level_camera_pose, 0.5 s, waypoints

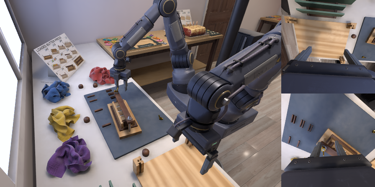R -106 538 810, 1 100 0, 90 0 -43, 46. L 150 421 292, 0 100 0, -48 0 88, 110. Base. Camera 1486, 1 58 81, 100 -2 0
R474634452501600500590500457046 L537605323500600500452500588110 B500500500

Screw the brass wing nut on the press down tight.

R475634442500600501596500471046
